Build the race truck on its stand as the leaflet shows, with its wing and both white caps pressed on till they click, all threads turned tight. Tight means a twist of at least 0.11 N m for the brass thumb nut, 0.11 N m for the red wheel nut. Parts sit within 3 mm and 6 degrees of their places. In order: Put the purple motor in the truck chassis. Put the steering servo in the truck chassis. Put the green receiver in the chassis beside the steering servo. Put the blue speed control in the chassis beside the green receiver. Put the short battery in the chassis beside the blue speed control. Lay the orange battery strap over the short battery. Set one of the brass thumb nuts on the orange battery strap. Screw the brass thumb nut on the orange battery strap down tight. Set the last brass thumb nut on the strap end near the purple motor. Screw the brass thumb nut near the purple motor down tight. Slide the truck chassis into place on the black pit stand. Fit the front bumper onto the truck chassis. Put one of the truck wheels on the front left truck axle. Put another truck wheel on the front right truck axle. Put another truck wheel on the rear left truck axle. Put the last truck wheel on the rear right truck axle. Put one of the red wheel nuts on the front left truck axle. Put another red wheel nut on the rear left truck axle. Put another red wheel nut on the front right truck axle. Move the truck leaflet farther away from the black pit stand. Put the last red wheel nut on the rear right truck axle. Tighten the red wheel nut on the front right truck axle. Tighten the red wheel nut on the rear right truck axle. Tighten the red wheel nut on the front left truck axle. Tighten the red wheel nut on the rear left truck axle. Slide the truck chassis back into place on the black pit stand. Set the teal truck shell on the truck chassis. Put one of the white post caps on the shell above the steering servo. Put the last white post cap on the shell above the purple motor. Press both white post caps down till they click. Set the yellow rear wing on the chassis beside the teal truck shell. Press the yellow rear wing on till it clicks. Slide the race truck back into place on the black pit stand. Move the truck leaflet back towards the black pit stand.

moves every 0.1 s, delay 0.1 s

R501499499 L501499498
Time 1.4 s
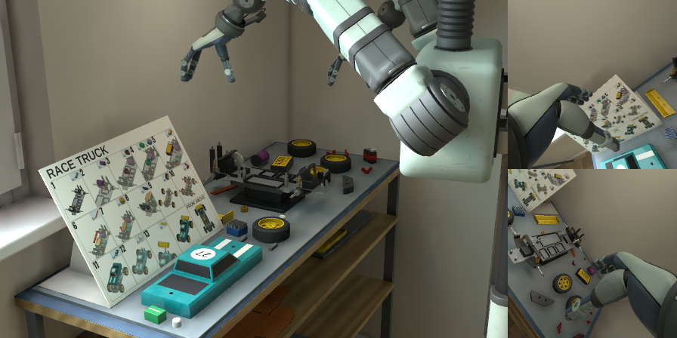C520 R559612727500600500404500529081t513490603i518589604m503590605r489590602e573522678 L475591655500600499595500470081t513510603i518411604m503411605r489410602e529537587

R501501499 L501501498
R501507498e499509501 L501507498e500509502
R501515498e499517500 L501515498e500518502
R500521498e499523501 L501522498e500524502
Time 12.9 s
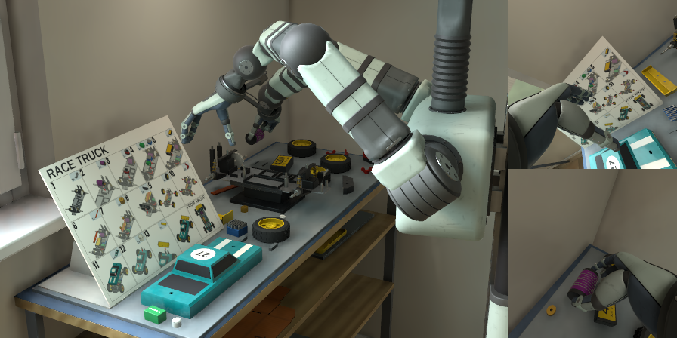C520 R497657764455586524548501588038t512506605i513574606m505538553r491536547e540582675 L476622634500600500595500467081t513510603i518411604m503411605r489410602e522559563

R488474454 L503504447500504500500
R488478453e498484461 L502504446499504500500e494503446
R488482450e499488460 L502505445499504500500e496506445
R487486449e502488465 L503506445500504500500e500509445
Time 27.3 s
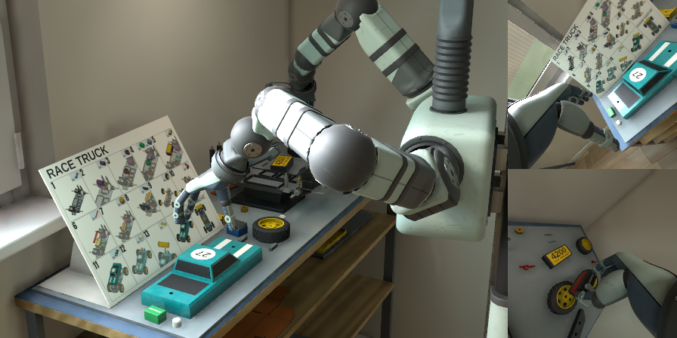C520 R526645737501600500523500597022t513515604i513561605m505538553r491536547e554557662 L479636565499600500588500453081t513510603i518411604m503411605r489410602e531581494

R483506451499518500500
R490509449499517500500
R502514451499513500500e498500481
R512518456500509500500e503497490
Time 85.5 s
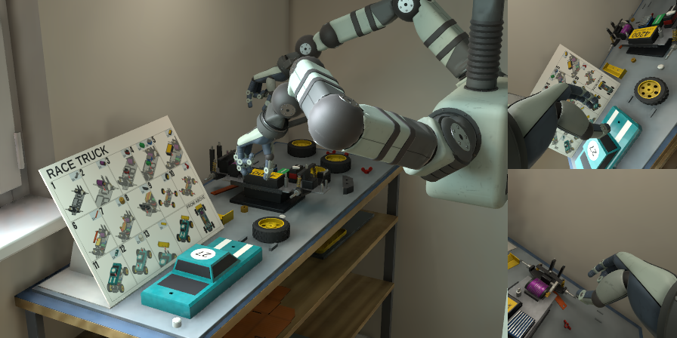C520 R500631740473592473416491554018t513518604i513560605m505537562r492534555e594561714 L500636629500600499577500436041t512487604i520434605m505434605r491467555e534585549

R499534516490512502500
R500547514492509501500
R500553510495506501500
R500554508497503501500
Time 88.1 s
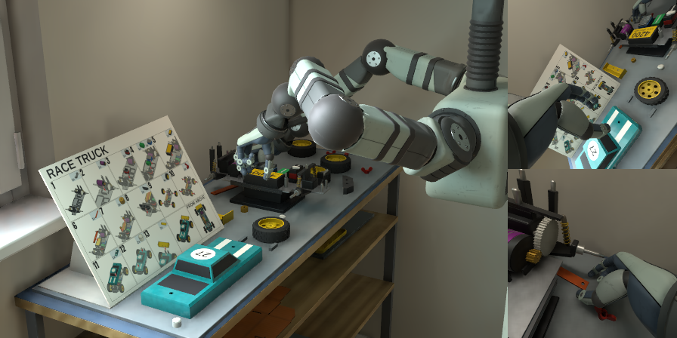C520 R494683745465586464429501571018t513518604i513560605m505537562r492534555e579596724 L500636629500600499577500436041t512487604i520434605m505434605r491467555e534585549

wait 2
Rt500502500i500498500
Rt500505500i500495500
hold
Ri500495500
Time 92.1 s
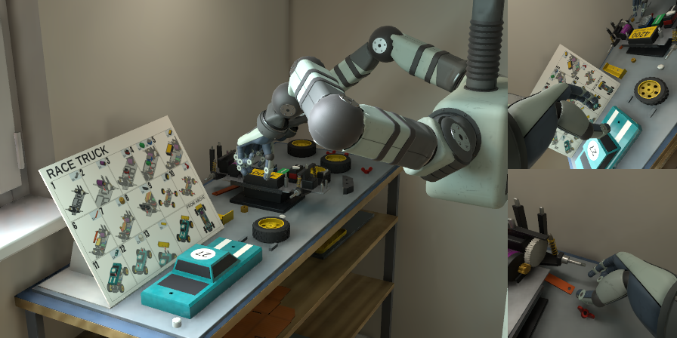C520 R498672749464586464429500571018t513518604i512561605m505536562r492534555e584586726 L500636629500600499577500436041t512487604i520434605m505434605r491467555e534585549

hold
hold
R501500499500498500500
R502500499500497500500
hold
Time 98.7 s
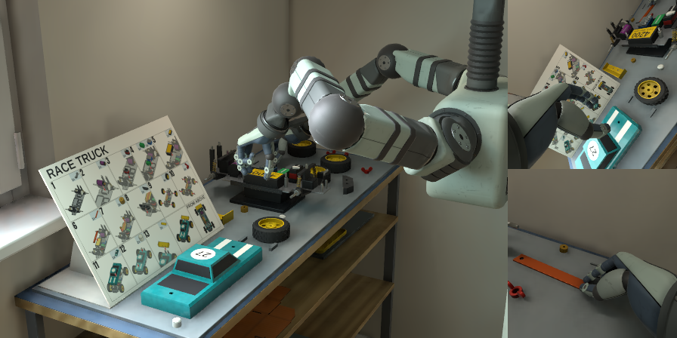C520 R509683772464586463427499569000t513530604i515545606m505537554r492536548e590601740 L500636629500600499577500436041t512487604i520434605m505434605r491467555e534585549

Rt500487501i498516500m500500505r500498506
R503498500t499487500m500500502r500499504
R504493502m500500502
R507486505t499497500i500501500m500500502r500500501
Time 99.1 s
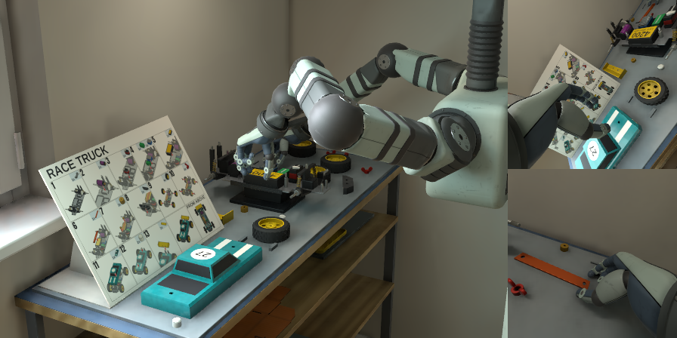C520 R510683772465586463427500569019t513517604i513561605m505537560r492534555e591601740 L500636629500600499577500436041t512487604i520434605m505434605r491467555e534585549

R509479507t500501500
R511476508t500502500
R510477509t500502500m500500501
R506486505
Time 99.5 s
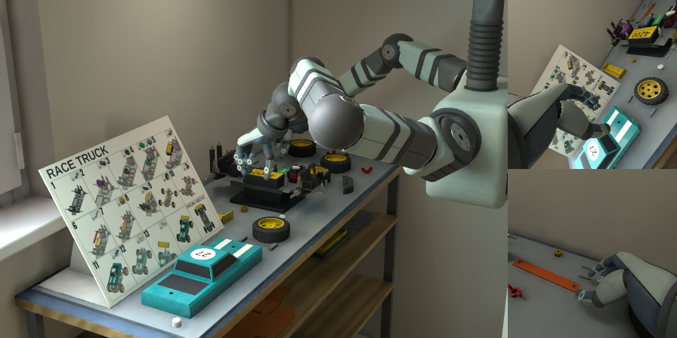C520 R513675775465586464428499569019t513517604i513561605m505537562r492534555e593595740 L500636629500600499577500436041t512487604i520434605m505434605r491467555e534585549

R503494502
hold
hold
hold
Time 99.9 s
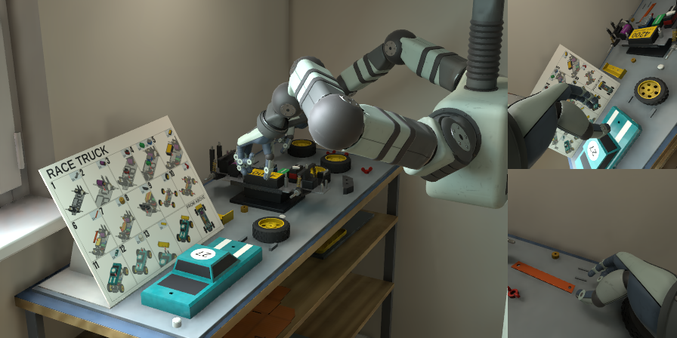C520 R514673776465586463427499569018t513518604i513561605m505536562r492534555e595592741 L500636629500600499577500436041t512487604i520434605m505434605r491467555e534585549

R501499499t500497501i500504501
Rt500489501i499513501
Rt500479500i500522499
Rt500476498i500522497
Rt500482498
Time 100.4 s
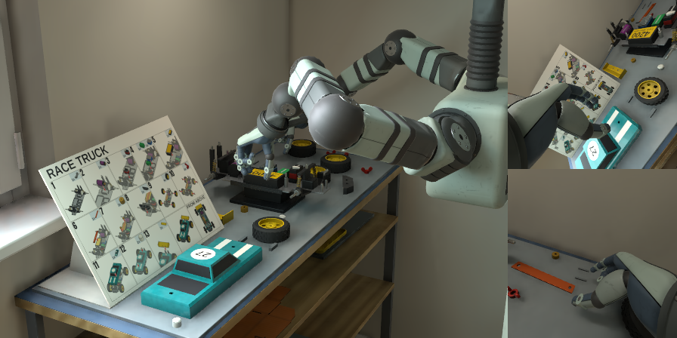C520 R514673776465586464427499569048t512499605i512582605m505537562r492534555e595592741 L500636629500600499577500436041t512487604i520434605m505434605r491467555e534585549

hold
hold
hold
hold
R496499493503499497500t500507501i500493501
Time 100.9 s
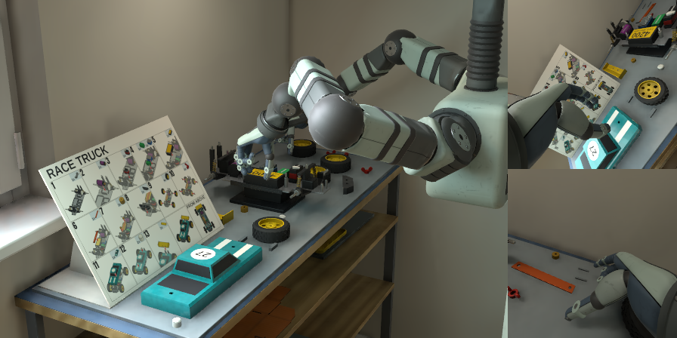C520 R514673776465586463427499569061t512489603i512588604m505537562r492534555e595592741 L500636629500600499577500436041t512487604i520434605m505434605r491467555e534585549

R490499487506498494500t500509500i500489497
R487499484508498493500t500511495i500487492
R489499485508498493500t500511489i500489488
R491499488507498494500t500511488i500491491
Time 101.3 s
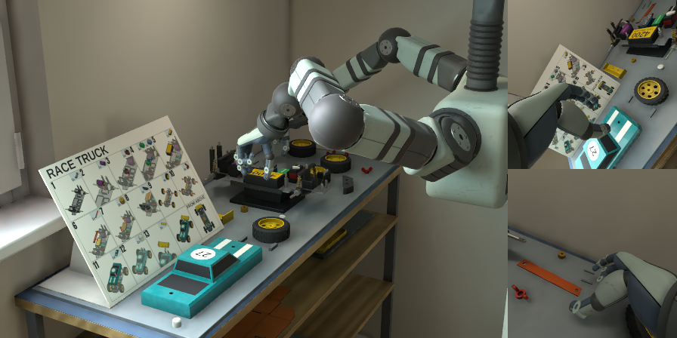C520 R509673771474592472425499567039t513503599i513572596m505537562r492534555e589589734 L500636629500600499577500436041t512487604i520434605m505434605r491467555e534585549

R492499490507498494500t500510491i501491495
R493499491508498493500t501510496i502491499
R493499490508498493500t500506499i500499499
R493499490508498493500t500503499i500496499m500500499r500500499
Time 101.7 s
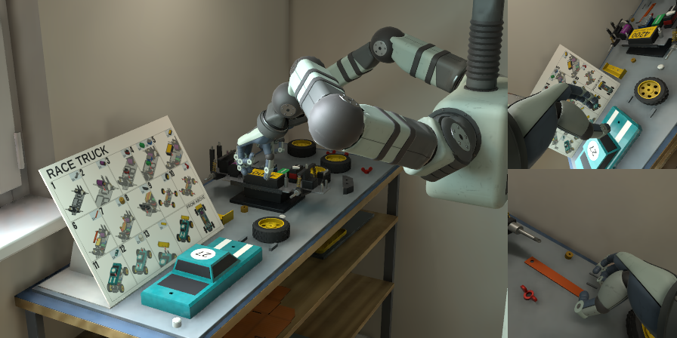C520 R506674767484597481423500564022t513515591i514563592m505537562r492534555e583588727 L500636629500600499577500436041t512487604i520434605m505434605r491467555e534585549

R493499490508497493500t500499500i500498500m499500500r500500501
R493500490508497493500t500501500i500497500m499500500
R492501489508498493500t500502500m500500501
R489501485508498493500t501503500
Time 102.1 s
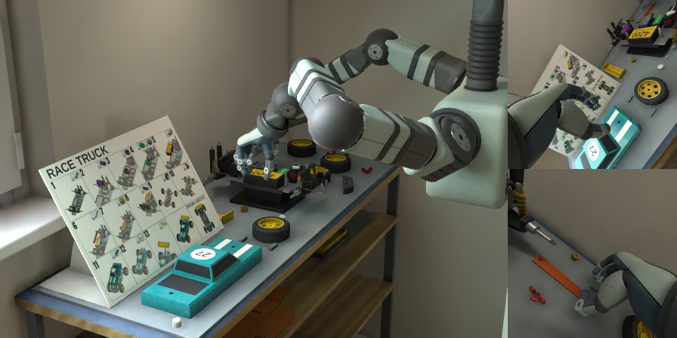C520 R503674763494600492421500561020t513516591i514560591m505537562r492534556e578589719 L500636629500600499577500436041t512487604i520434605m505434605r491467555e534585549

R487501482507498494500t501503499i501495499m501500499r500500499
R492501488504499496500t500501500i500499500m500500499
Rt500501500i500499500
Ri500502500m500500501
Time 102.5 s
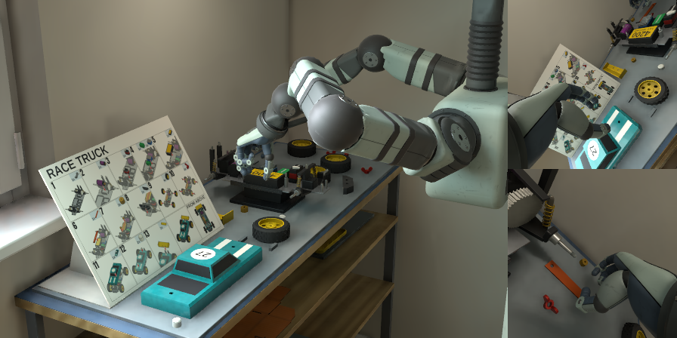C520 R499675758500600499420501560016t514519590i514558591m505537562r492534555e575591714 L500637628500600499577500436041t512487604i520434605m505434605r491467555e534585549

Ri500501500
hold
R501499499
R501506499
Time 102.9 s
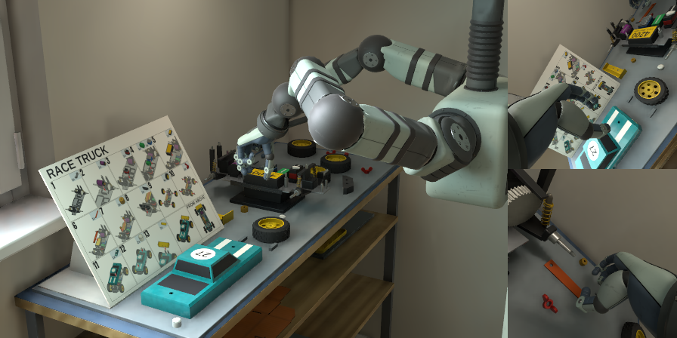C520 R500675758500600499420501560016t514519590i514559591m505537563r492534555e575591714 L500636629500600499577500436041t512487604i520434605m505434605r491467555e534585549

R501517500501500501500
R502525500
R502524500
R502520500
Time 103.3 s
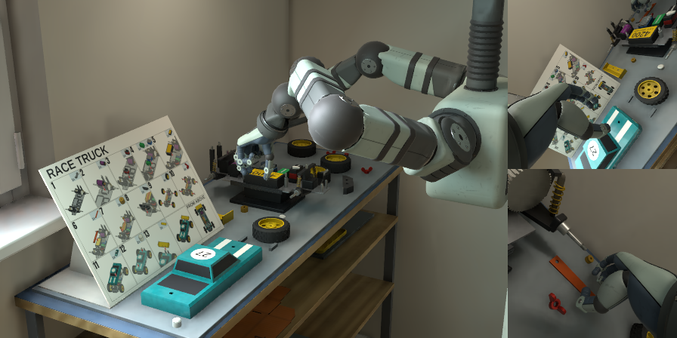C520 R500683758500600499420500560016t514519590i514559591m505537563r492534555e573596714 L500636629500600499577500436041t512487604i520434605m505434605r491467555e534585549

R501517501
R502512500
R502506500
Ri500501501
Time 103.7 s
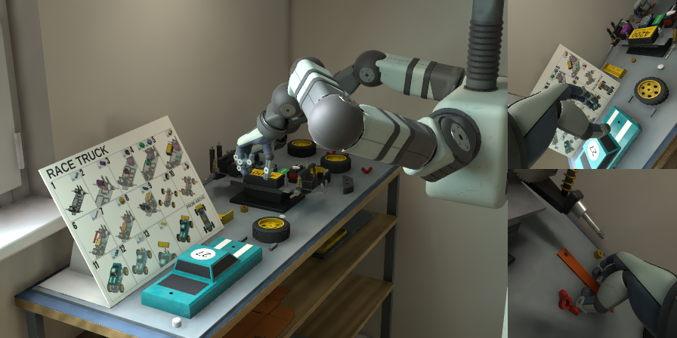C520 R499688758499600499420500560016t514519590i514559591m505537563r492534555e573600715 L500636629500600499577500436041t512487604i520434605m505434605r491467555e534585549

hold
hold
Rt500503500i500497501
Rt500505500i500496500
Ri500495500
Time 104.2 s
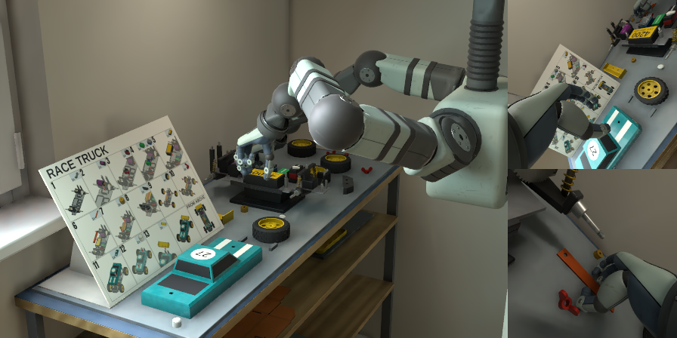C520 R499688758499600500420499560015t514520590i514558591m505537563r492534555e573600715 L500636629500600499577500436041t512487604i520434605m505434605r491467555e534585549

Rt501503500i501495500
hold
Rt500502500i500496500
Rt500502500i500496500
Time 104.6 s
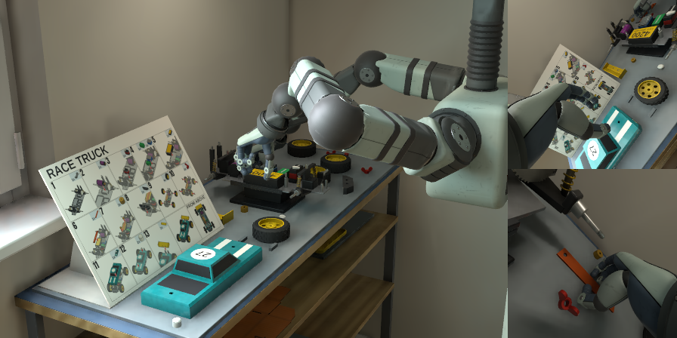C520 R499688758499600500420500560008t514524590i515553591m505537563r492534555e573600715 L500636629500600499577500436041t512487604i520434605m505434605r491467555e534585549

Rt500503500i500496500
Rt500499500i500499500
Rt500502499i500498499m500500498r500500499
R502500500i501497498m500500497r500500498
R502497499t501504499i501496499r500500497
R502491499m500500497
R502485500t501504498i501495498r500500498
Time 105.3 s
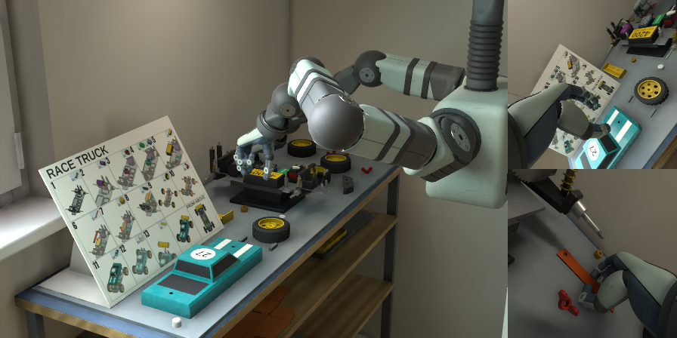C520 R500688758500600499420500560007t514525590i515551591m505537560r492534553e573599715 L500637629500600499577500436041t512487604i520434605m505434605r491467555e534585549

R501481500t500506498i500495498m500500497r500500498
R502481500i500494498r500500498
R501481500
R501482500t501506497i501494497m500500497r500500498
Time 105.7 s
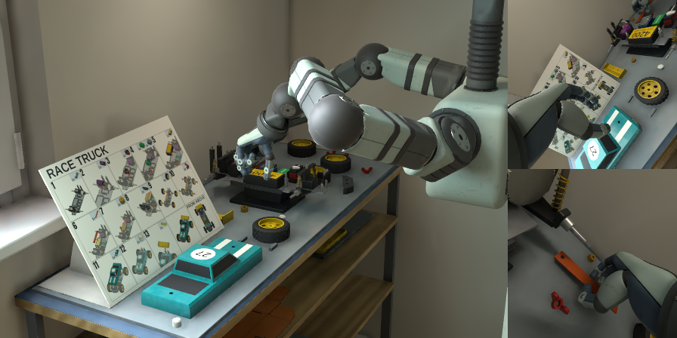C520 R500681758499600499420500560006t514525591i515551592m505537557r492534551e574595714 L500636629500600499577500436041t512487604i520434605m505434605r491467555e534585549

R501486500
R501491500
R502497500m500501498r500501499
hold
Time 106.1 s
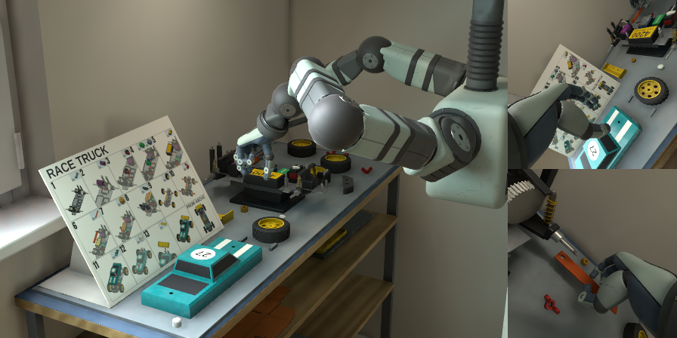C520 R499676758500600499420500560007t515525591i515551592m505537554r492534549e575591714 L500636629500600499577500436041t512487604i520434605m505434605r491467555e534585549

hold
hold
R508490494500497500500r500501499
R516479486500495500500
R523467478499493500500e511460484
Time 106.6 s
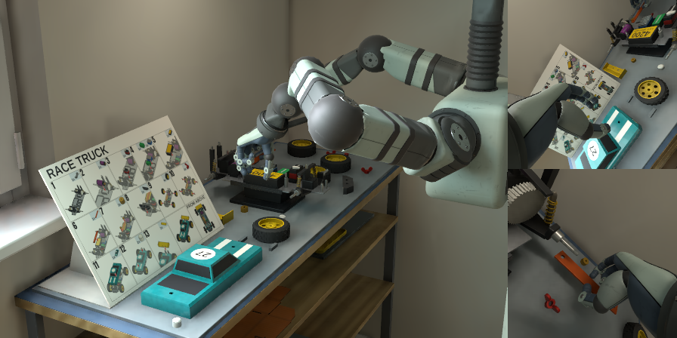C520 R501674757500600499418500558007t515525591i515551592m505538553r492535548e576585712 L500637629500600499577500436041t512487604i520434605m505434605r491467555e534585549

R527463473499491500500
R528460471499489500500
R528462469499487499500
R525467469498484499500
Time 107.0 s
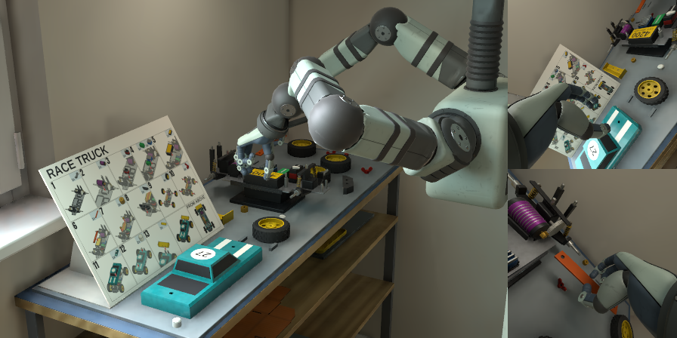C520 R512658745500600499411500546007t515525591i515551592m505538553r492536547e584566703 L500636629500600499577500436041t512487604i520434605m505434605r491467555e534585549

R521474470498481499500
R516481473498480499500
R512487475498480499500
R509491477498480499500
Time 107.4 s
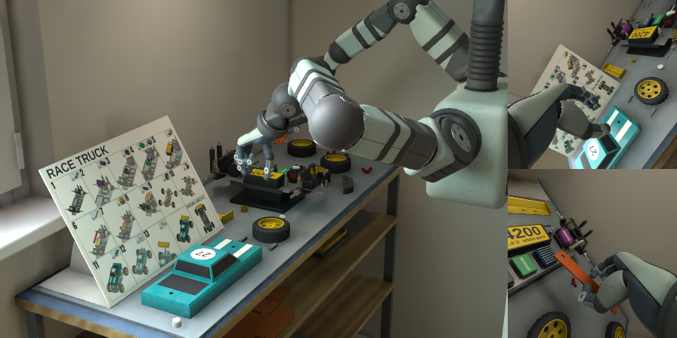C520 R520648733501600497402502521007t515525591i515551592m505538553r492536547e592558701 L500636629500600499577500436041t512487604i520434605m505434605r491467555e534585549

R507493478498480500500
R506495479497481500500
R506495479497481499500
R505496480498480499500
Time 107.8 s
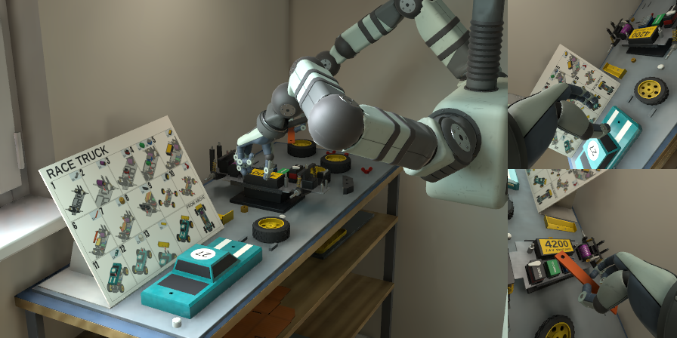C520 R522646724503600494400503493007t515525591i515551592m505538553r492536547e594556703 L500636629500600499577500436041t512487604i520434605m505434605r491467555e534585549

R504497480499480500500
R502498481498480500500
R501499483498480500500
R500501485498480499500
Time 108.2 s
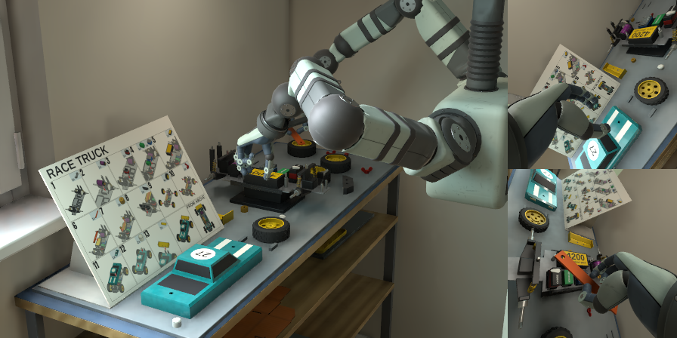C520 R523645715505600494407503464007t515525591i515551592m505538553r492536547e594558706 L500636629500600499577500436041t512487604i520434605m505434605r491467555e534585549

R499501485498481499500
R499502485498481500500
R499502485498480500500
R498502485498480500500
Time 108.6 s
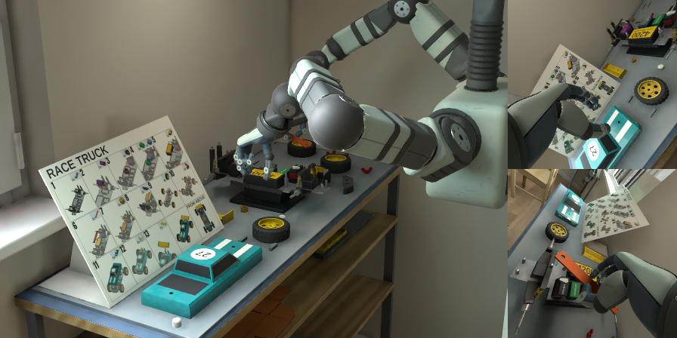C520 R523645709508599493420502440007t515525591i515551592m505538553r492536547e590562709 L500636629500600499577500436041t512487604i520434605m505434605r491467555e534585549

R495502485498480500500
R488505488498481499500
R480508490498481499500
R471512496499484500500
